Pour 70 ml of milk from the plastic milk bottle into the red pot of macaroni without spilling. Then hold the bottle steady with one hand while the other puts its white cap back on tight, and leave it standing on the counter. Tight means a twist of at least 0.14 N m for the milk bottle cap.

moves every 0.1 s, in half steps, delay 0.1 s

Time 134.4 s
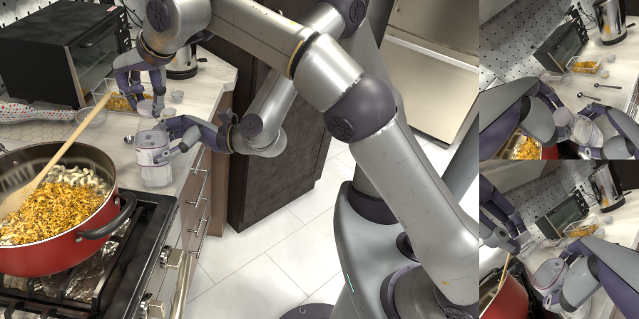C539 R458620404413535466464500593062t517508637i526587638m506586637r485583634 L457591403498600501578502437033t518474637i525423637m505426638r489472571

Rt498514499i501494499
Rt498518498i500492499m499495499
Rt498521498i500491499
Ri500491499
Rt498518498i500491499
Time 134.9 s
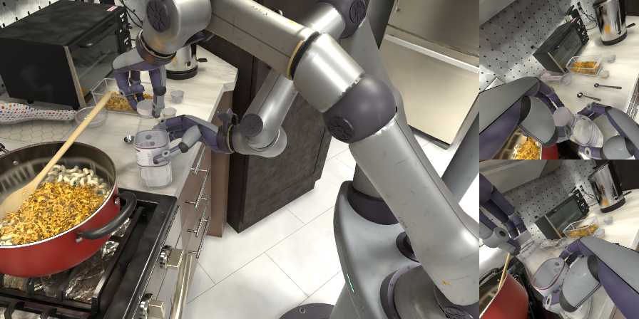C539 R458620404413535466464500593062t517508637i526587638m506586637r485583634 L457591403498600501578502437033t518474637i525423637m505426638r489472571

Rt498516499i501493500
Rt498514499i501494499m499496499
Rt498512500i501495500m499497500
Rt498511500i501496500
Ri501495500
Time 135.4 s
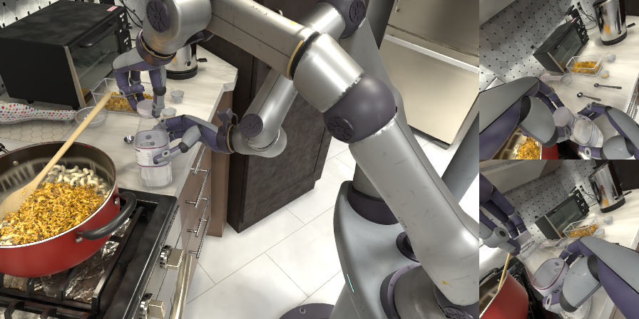C539 R458620404413535466464500593062t517508637i526587638m505586637r485583634 L457591403498600501578502437033t518474637i525423637m506426638r489472571

Rt498515499i501493500
Rt498520498i500491499m499495499
Ri500491499
Ri500491499
Rt498517498i500492499
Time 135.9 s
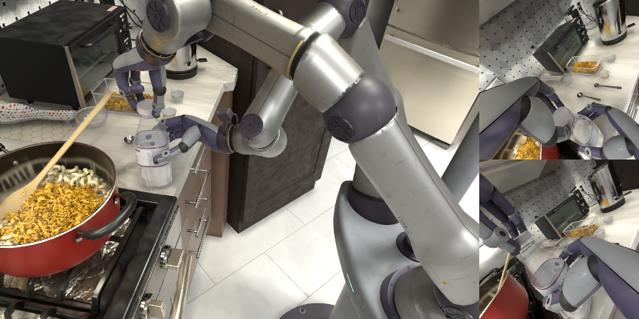C539 R458620404413535466464500593061t517509637i526587638m505586637r485583634 L457591403498600501578502437033t518474637i525423637m506426638r489472571

Rt498515499i501493499
Rt498513499i501494499m499496499
Rt498511500i501495500m499497500
Ri501495500
Ri501495500r500500501 Lt490478493i500513497
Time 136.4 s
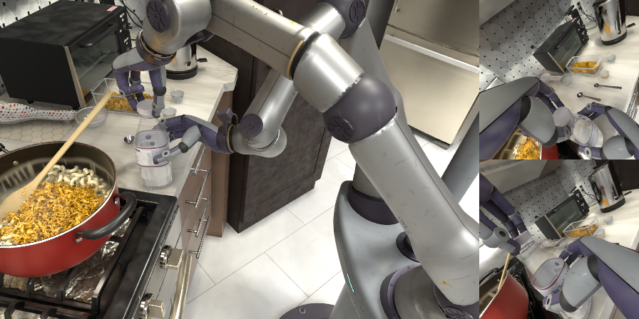C539 R458620404413535466464500593063t517508637i526587638m506586638r485583634 L457592403498600501578502437033t518474637i525423637m506426638r489472571

Rt498515499i501493499m499496499
Rt498519498i500491499m499495499r500499500
Rt498520498i500491499r500497499
Ri500491499
Rt498517498i501492499r500498500
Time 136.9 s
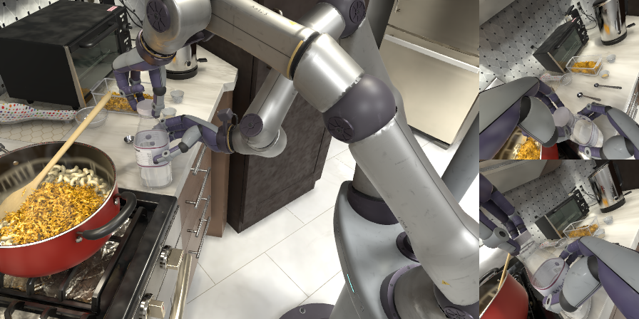C539 R458620404413535466464500593061t517509637i526587638m505586637r485583634 L457592403498600501578502437033t518474637i525423637m505426638r489472571

Rt498514499i501494499m499496499r500499500
Rt498512499i501495499 L500504500500498498500
Rt498511500i501496500m499497500 L500504500500492498500
Rt498510500i501496500m499498500 L500506500500490498500
Ri501496500m499498500 L500506500500490498500
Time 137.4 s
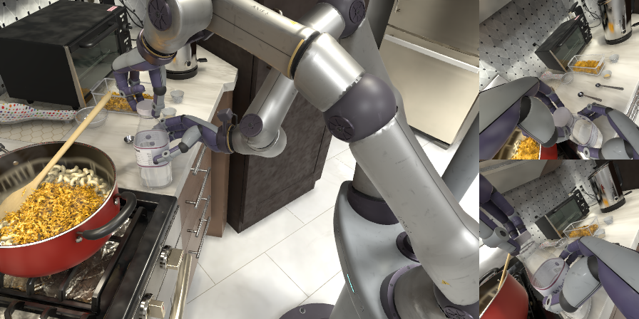C539 R458620404413535466464500593063t517507637i526587638m505586637r485583634 L457592403499600501582501442033t516474637i525423637m505426638r489472571

Rt498514499i501494500m499497499 L500506500500490498500
Rt499519498i500492499m499495499 L498506500500490498500
Rt499521498i500491499m499495499 L498506500500494498500
Rt499519498i500491499m499495499 L500506500500498498500
Rt499516499i500492499m499495499
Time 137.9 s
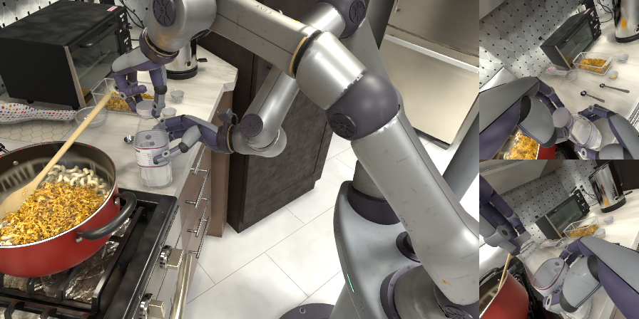C539 R458620403413535466464500593062t517508637i526587638m505586637r485584634 L457592403501600502586500449033t513474636i525424637m505425638r489472571

Rt499514500i501494500m499496500 Lt496478494i500512497m501509497
Rt499512500i501495500m499497500
Rt499511500i501495500m499497500
Rt499513499i501494499m499496499
Rt499517499i501492499 L498506500500500500500
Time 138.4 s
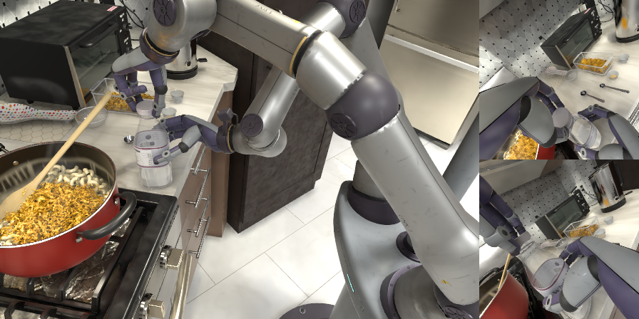C539 R458620404413535466464500593063t517507637i526587638m505586638r485584634 L457592403501600502586500450033t513474636i525424637m505425638r489472571

Rt500519498i500492499m499495499 L498506500500498500500t497478494i500512497
Ri500492499m499495499 L500506500500496500500
Rt500517499i500492500m499495499 L500506500500494500500
Rt500515499i501493499m499496499 L500506498500494500500
Rt500513500i501494500 Lt499478494i500512497
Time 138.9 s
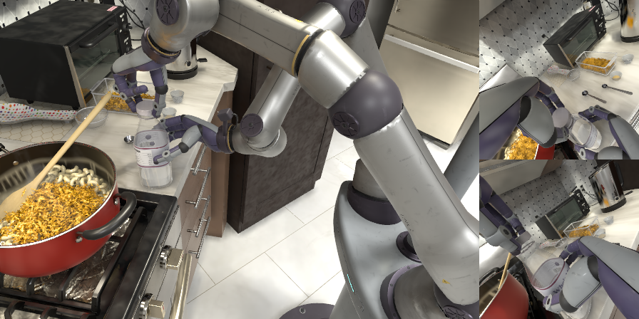C539 R458620404413535466463500593062t517508637i526587638m505586637r485584634 L457592403500600502589501454033t513474636i525424637m505425638r489472571

Rt500511500i501496500m499497500 L498508500
Rt500510500i501496500m499497500r500499500
Rt500512499i501495499m499497499
Rt500514499i501493499m499496499
Rt500516499i501493499m499495499 Lt501478494i500512497
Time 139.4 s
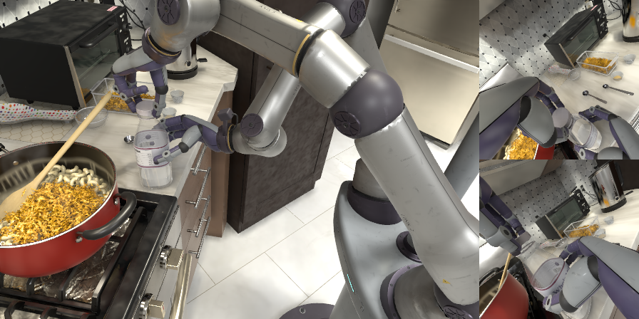C539 R458620404413535466463500593063t517508637i526587638m506587638r485584634 L457592403500600502589501455033t513474636i525424637m505425638r489472571

Ri501493499m499495499
Rt500515499i501493499m499496499
Rt500514500i501494500
L500506500500496498500
Rt500513500i501494500m499496500 L500506500500492498500
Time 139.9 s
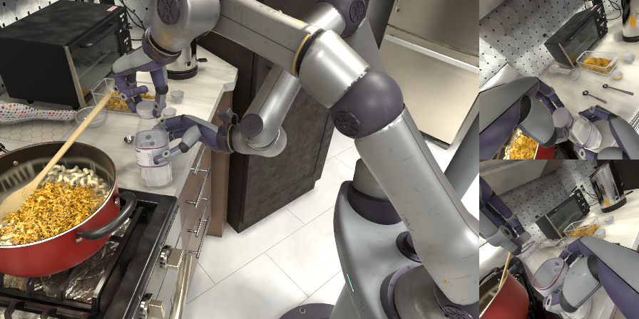C539 R458620404413535465463500593063t517508637i526587638m506587637r485584634 L457592403501600502590500456033t514474636i525424637m505425638r489472571

Rt501514499i501494499m499496499 L498508500498492500500
Rt501517499i501492499m499495499r500498499 L498508500498494500500t502478494
Ri500492499m499495499
Rt501516499i501492499m499495499r499498500
Rt501515499i501493499m499495499r499499500
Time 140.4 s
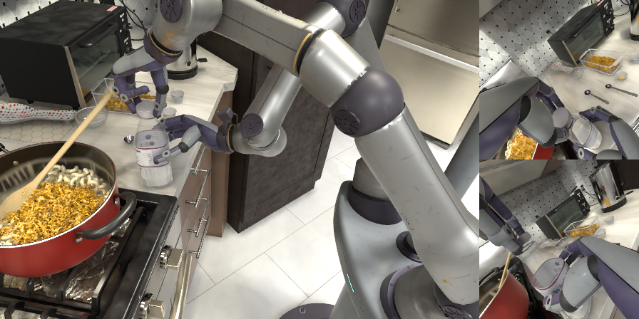C539 R458620404413535465463500593062t517508637i526587638m506587638r485584634 L457592403501600502592500460033t513474636i525424637m506425638r489472571

Ri501493499m499495499r499499500
Rt501514499i501494500m499495499r499498500
Rt501513499i501494500m499496499r499498500 Lt503478495
Rt501512500i501494500m499496499r499499500
Ri501494500r499498500
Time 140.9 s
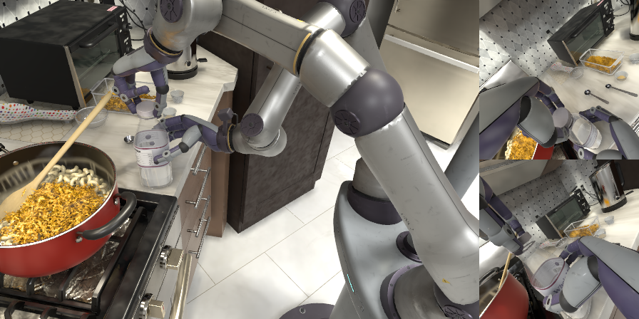C539 R458620404413535465463500593062t517508637i526588638m506587638r485584634 L457592403501600502592500460033t514474637i525424637m505425638r489472571

Rt501511500i501495500r499498500
Rt501512499i501494499m499496499r499498500 L500506500500496500500t504477494i499513497
Rt502515499i501493499m499495499r499498499 L500506500500494500500
Rt502516499i501492499m499495499r499498499 L500506500500492500500
Ri501493499m499495499r499498500 L498506500502492500500
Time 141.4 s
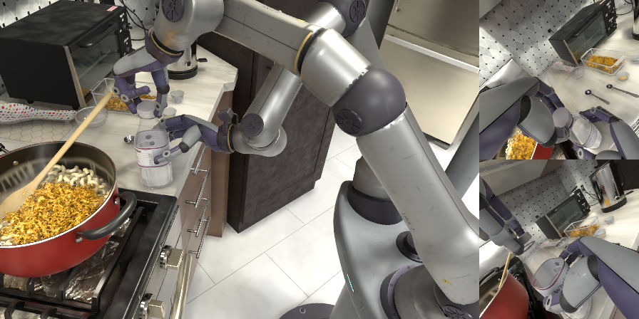C539 R458620404413535465463500593062t517508637i526588638m506587638r485584634 L457592403500600502593500463033t514474637i525424637m505425638r489472571

Rt502514499i501493499m499495499r499499500 L500508500
Rt502512500i501494500m499495499r499499500
Rt502511500i501494500m499496499r499498500
Rt502510500i501495500m499496499r499499500
Ri501495500m499496500r499499500 Lt506477494
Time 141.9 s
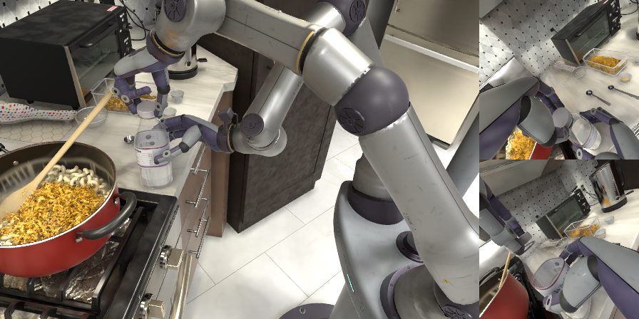C539 R458620404413535465463500593063t517508637i526588638m506587638r485585634 L457592403500600503594501465033t514474637i525424637m505425638r489472571

Rt502511500i501495500m499496500r499499500
Rt502512500i501494499m499495499r499498500
Ri501494499m499495499r499498500
Ri501494500m499495499r499498500
Rt503512500i501494500m499495499r499498499
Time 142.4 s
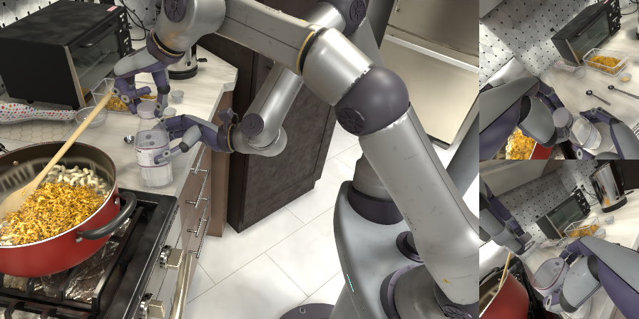C539 R458620404413535465463500593063t517508637i526588638m505587638r485585634 L457592403500600503594501465033t515474637i525424637m506425638r489472571

Rt503513500i501493500m499495499r499498499
Ri501493499m499495499r499498500
Ri501494499m499495499r499499500
Ri501494499m499495498r499499500
L498506500
